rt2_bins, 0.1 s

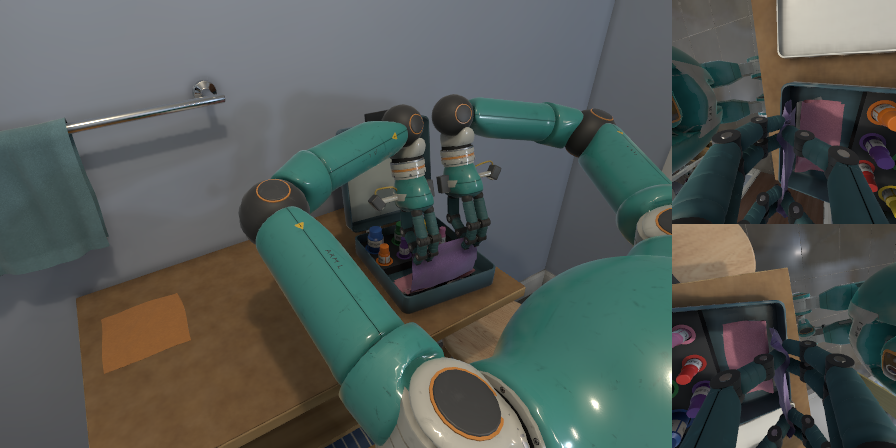R 396 -143 110, -35 7 -93, -91 21 36, 0, tips 0 -7 144, 12 6 146, -12 6 146. L 417 -41 110, -34 7 -94, 91 -20 -35, 0, tips 0 6 143, 12 -7 145, -12 -6 145. Camera -40 427 593, 71 -45 -54, -56 -83 -5

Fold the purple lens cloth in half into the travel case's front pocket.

0 128 127 125 128 128 128 255 128 128 128 128 128 128 128 128 128 128 127 126 128 128 128 254 128 128 128 128 128 128 128 128 128
